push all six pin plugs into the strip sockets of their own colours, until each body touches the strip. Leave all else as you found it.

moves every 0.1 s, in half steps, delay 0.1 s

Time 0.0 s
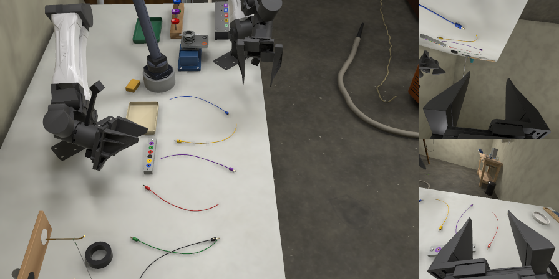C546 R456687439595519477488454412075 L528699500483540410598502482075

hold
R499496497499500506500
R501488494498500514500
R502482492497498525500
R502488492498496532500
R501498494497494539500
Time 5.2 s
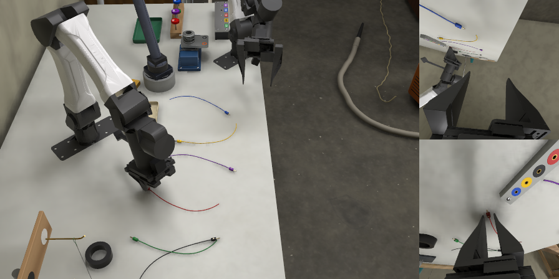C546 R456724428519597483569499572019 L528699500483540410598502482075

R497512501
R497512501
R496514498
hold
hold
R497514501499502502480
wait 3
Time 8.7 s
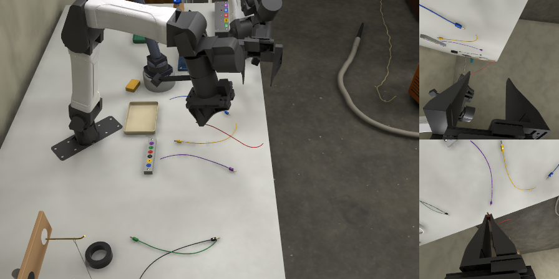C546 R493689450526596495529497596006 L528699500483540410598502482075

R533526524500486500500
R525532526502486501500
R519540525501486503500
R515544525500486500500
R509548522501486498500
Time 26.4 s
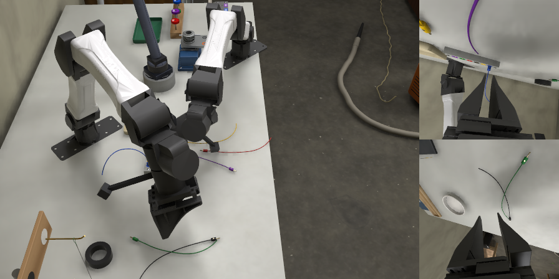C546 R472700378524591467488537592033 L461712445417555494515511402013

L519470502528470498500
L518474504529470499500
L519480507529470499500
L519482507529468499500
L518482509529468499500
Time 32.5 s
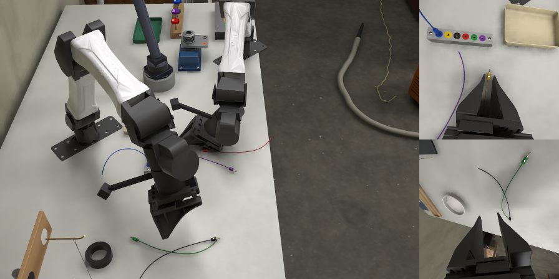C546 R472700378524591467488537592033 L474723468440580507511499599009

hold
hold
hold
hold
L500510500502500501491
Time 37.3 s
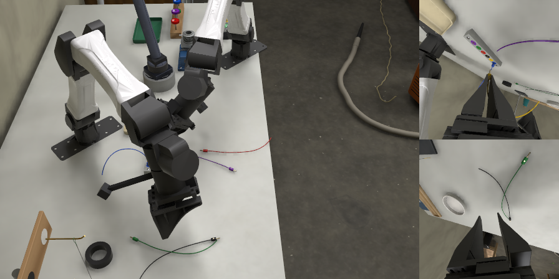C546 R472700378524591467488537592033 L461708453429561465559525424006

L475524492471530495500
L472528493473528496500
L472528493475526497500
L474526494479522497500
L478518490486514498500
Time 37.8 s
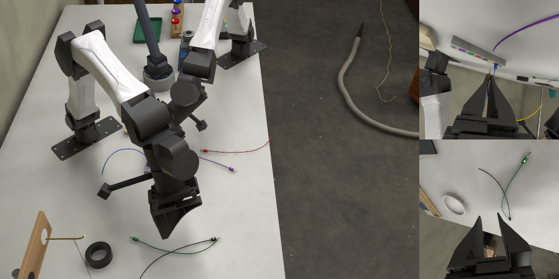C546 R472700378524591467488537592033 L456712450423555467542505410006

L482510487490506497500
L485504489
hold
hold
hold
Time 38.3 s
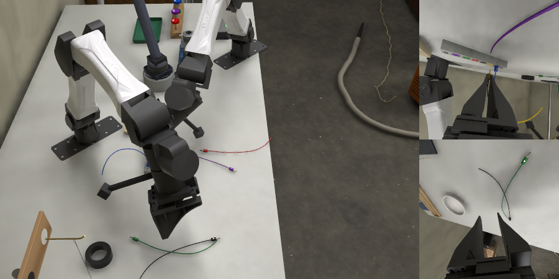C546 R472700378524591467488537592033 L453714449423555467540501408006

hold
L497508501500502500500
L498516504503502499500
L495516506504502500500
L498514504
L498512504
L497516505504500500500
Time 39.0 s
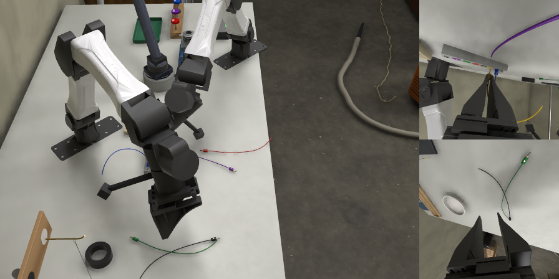C546 R472700378524591467488537592033 L454716449423556468540503408006

L502534514511500496500
L508554526518498491500
L518570533523496489500
L524586543529496485500
L528602553533496482500
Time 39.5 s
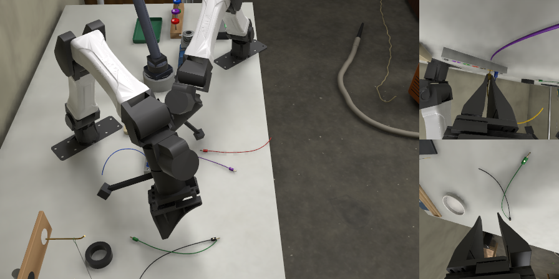C546 R472700378524591467488537592033 L454717449424557468541504409006

L531616564538494481500
L538632574544494477500
L545648586551494473500
L552664600558492468500
L558676614564490464500
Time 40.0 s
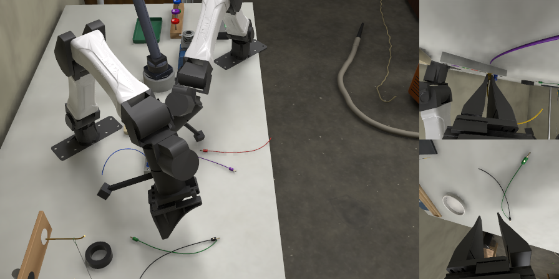C546 R472700378524591467488537592033 L454719450424557469540504409006

L570684618567490461500
L571686620567490461500
L558670610561492465500
L549648592551492471500
L543626572543492476500
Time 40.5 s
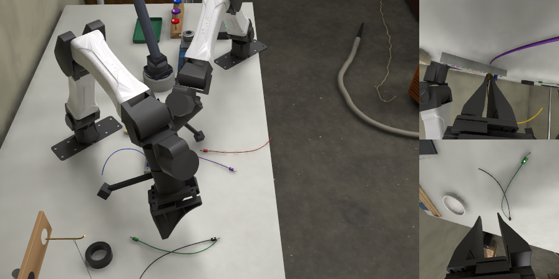C546 R472700378524591467488537592033 L454719450424557469540504409006

L533604556535494482500
L524574538527496486500
L508544524515500492500
L498512508505500498500
L495486493496502503500
L496490494
L496500500500502500500
L494502504
L498500499
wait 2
R495494502503506499486 L497500501500500500510
R490486506506514496500 L497500501500500500507
R481486513511524492500 L505496503
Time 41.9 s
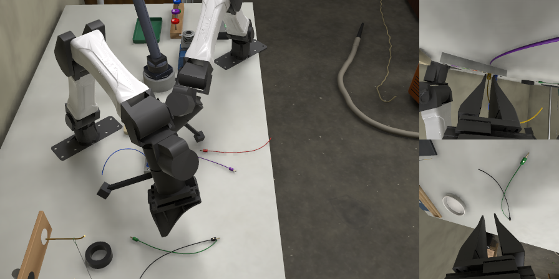C546 R471699379524592468491535593019 L454718449423556468540503408013

R472494517511532490500 L513490504
R464504520511536487500 L520480514
R457512524510538485500 L530468516
R452524526510538485500 L536458513495502496500
R449534527511538485500 L539454512493504488500
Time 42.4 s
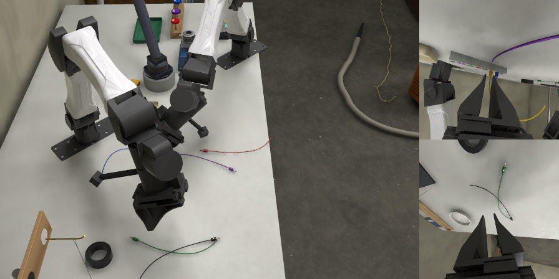C546 R462701384524592469521526594019 L459714452424557468540502408013

R450544525511536485500 L542462527494508480500
R455550525511536485500 L549468546498510477500
R463556522511532487500 L556470558497512474500
R472558517510528489500 L561468567496512471500
R483554512508518493500 L566472576496512471500
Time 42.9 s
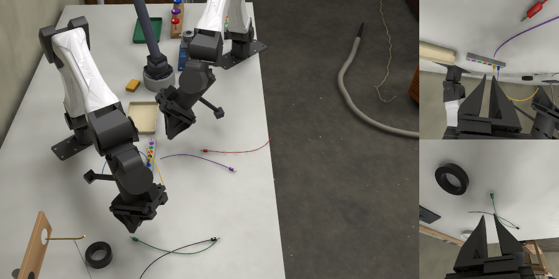C546 R452714389525593472548514587019 L470707462433569472531493405013

R491544509 L569478584496512471500
R498528504503504499500 L571484592496512471500
R498518504 L571486598496512471500
L571486601496512471500
L572486603496512471500
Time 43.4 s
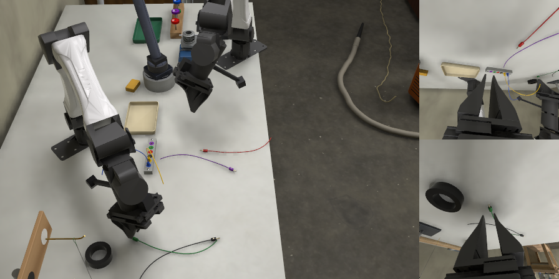C546 R451719390525593472551512585019 L486702483448582476519484403013

L572488603496512471500
L572490605496512471500
L570492604499512471500
L569494606499512471500
L567494601498514472500
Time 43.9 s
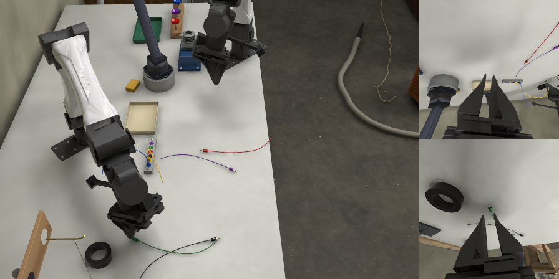C546 R451719390525593472551512585019 L502700507466591478504478403013

L564496597496514471500
L557498589496514471500
L556500582497512470500
L548500572499514471500
L539498561498514472500
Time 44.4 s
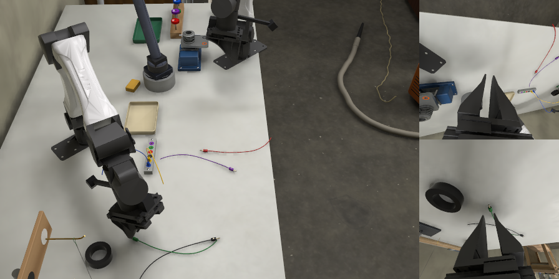C546 R451719390525593472551512585019 L516699528486596478489476404013

L530498548499512475500
L523500535499508479500
L515502520500504487500
L508502511499502493500
hold
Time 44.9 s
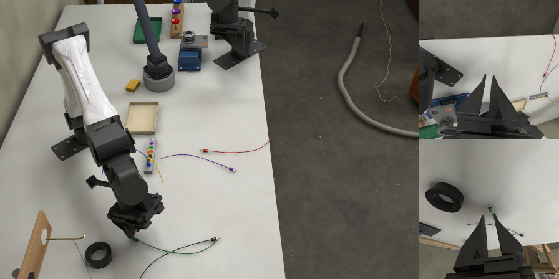C546 R451719390525593472551512585019 L520698535498597477480477405013

hold
R502514501500496500500
R504524502500492500500
R501526503500492500500
R501524503
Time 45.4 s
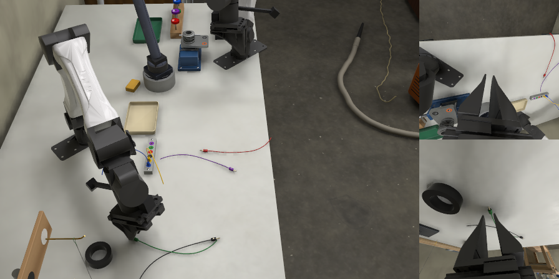C546 R452722390526593473549512587019 L520698535498597476479476405013

R500516500
R500514500
R502512501
R501512503
R503512504
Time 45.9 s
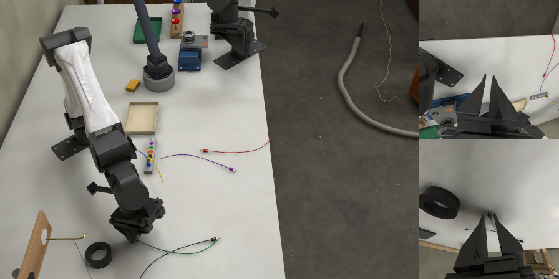C546 R452724390526592472548512587020 L520698535498597476479476405013

R499514502
hold
R503514504
hold
hold
R499514502501498498480
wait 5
R503472499
R506430501498498499500
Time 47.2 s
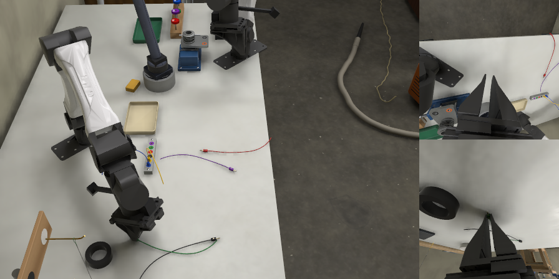C546 R452724390527592472548512587007 L520698535498597476479476405013

R509402504498498499500
R515396511497498496500
R517406519499498497500
R517418528501498498500
R521430539
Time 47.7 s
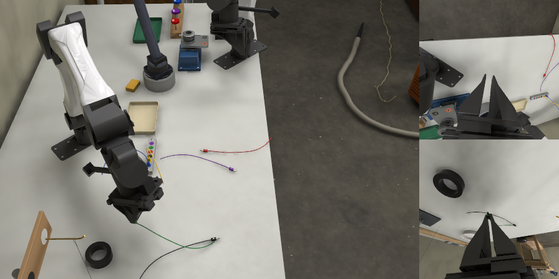C546 R454705393528592474546511588006 L520698535498597476479476405013

R525438545503496499500
R528446549
R528452549501498498500
R530458554501498498500
R532464558503498499500
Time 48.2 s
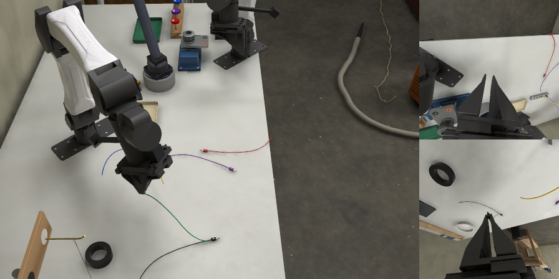C546 R460693404529593477544509589006 L520698535498597476479477405013

R534470563503496499500
R534476567
R533482569503498499500
R532490573504498502500
R532496573504498502500
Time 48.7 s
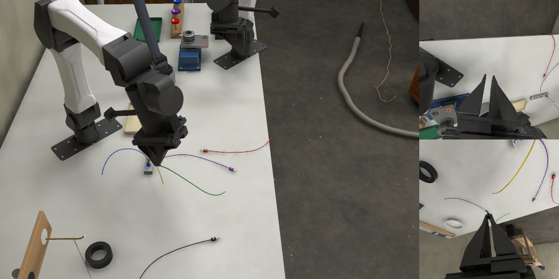C546 R469687419531593480542506591006 L520698535498597476479477405013

R532498573504498502500
R534498572503498499500
R535502570501498498500
R533506571501496498500
R531510570503496499500
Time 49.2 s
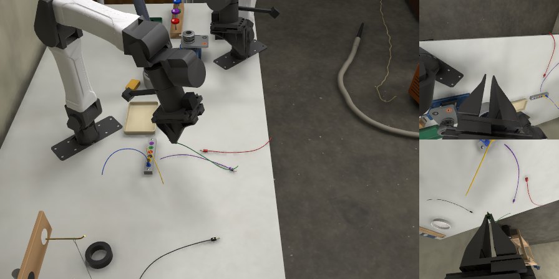C546 R478687436531593483540504592006 L520698535498597476479477405013

R527514568
R525518568503498499500
R523524567
R520528565503498499500
R513534562
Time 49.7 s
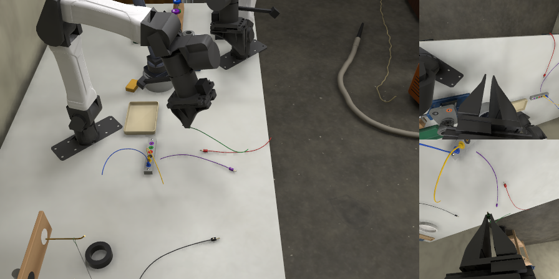C546 R484692452532594486537501593006 L520698535498597476479477405013

R505542558503496499500
R501552554
R496556549501498498500
R488564548501498498500
R481570544503498499500
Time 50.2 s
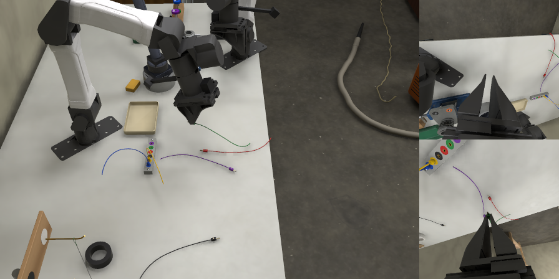C546 R485703465533594489535499594006 L520698535498597476479477405013

R474578536503498499500
R470578530501498498500
R470570521
R476556513
R485538504500500500500
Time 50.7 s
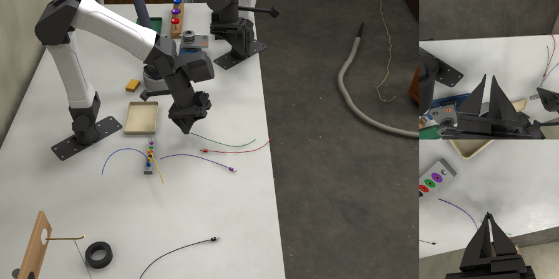C546 R479720473533594491533498594006 L520698535498597476479477405013

R491526500499500502500
R497518501
R497516501
hold
hold
R500500500500500500500
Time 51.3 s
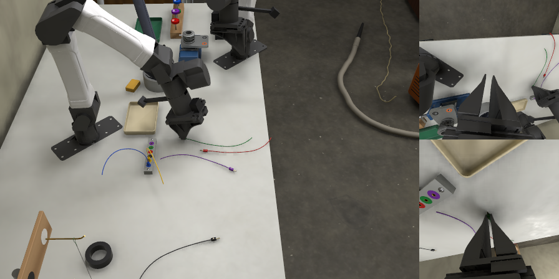C546 R477724473533594491533498594006 L520698535498597476479477405013

hold
hold
hold
R500502500500500500513
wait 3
R500500500
R503482499499498502500
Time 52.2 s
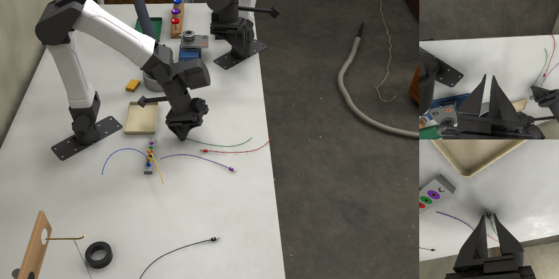C546 R477724473533594491533498594019 L520698535498597476479477405013

R507458495498494499500
R512438479498490499500
R512430466496484498500
R515440445496484500500
R516456430496484503500
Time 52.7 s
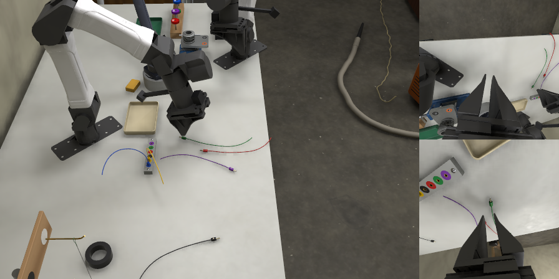C546 R479714468533594491526500596019 L520698535498597476479477405013

R518468416496484505500
R519474405496484503500
R523480396496482503500
R528486391496484503500
R531492389495484502500
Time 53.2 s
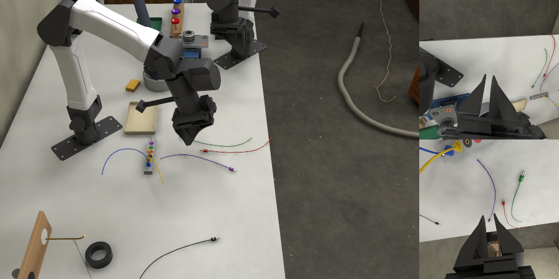C546 R483707449533594492515503599019 L520698535498597476479477405013

R528498387495484502500
R524502385496484503500
R523506382496484503500
R522510384496484503500
R520512388496484503500
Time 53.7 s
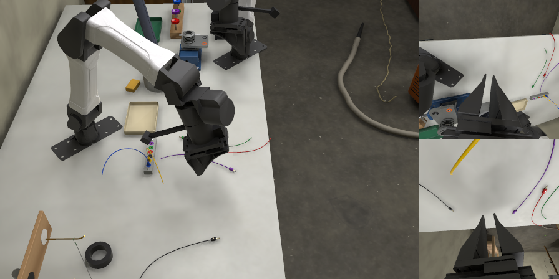C546 R491707420532594492500508600019 L520698535498597476479477405013

R519518396496484503500
R517524404496484503500
R515530414496484503500
R514532425496484503500
R513536440496484503500
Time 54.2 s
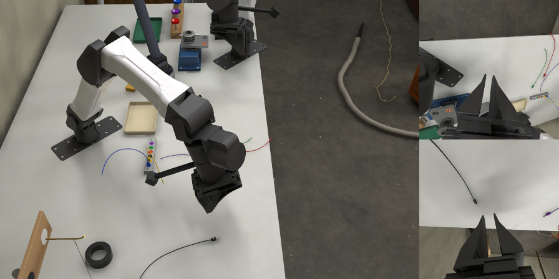C546 R495711397532594492487512598019 L520698535498597476479477405013

R511538454497488501500
R504538473499492502500
R499534488
R499522497
R500514500502498501500
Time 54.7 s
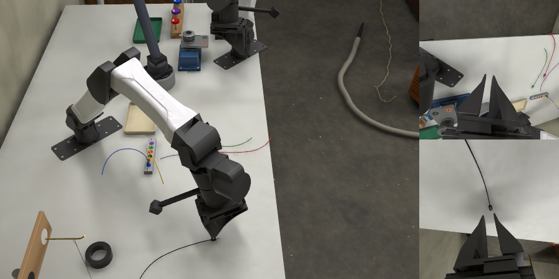C546 R497718389531595493480514597019 L520698535498597477479477405013

hold
hold
R499514502
R499524502502502501500
R496530503
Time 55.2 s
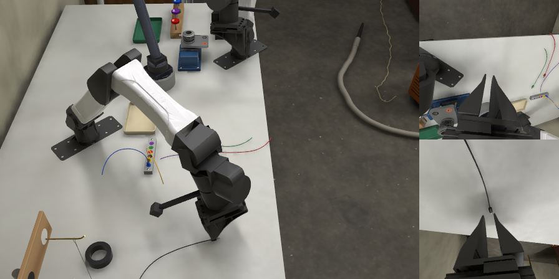C546 R497720389531595493479514597019 L520698535498597477479477405013

R496526503
R497520501
R499516502
R499514502
R501514503
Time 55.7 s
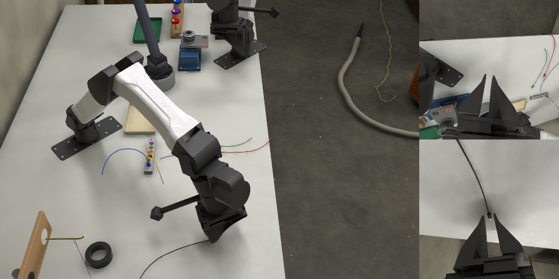C546 R497724390531595493480514597019 L520698535498597477479477405013

R497514501
R498514504
hold
hold
R498514504502500501480
R498514504
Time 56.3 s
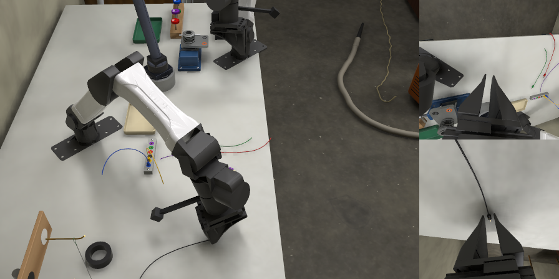C546 R496724389531595493480514597011 L520698535498597477479477405013

hold
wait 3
R512472512500504500500
R524434525501506498500
R533404538499510497500
R537396547499512497500
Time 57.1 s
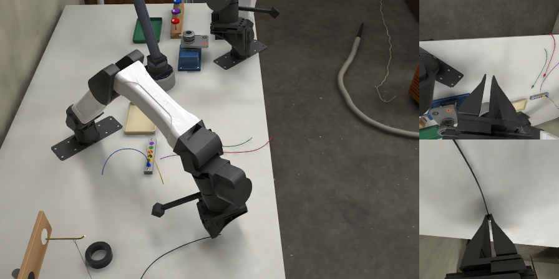C546 R499719393530595494482512598006 L520698535498597477479477405013

R534400554499514497500
R529408560502514496500
R521422563501516498500
R519434567503516499500
R514444569503514499500
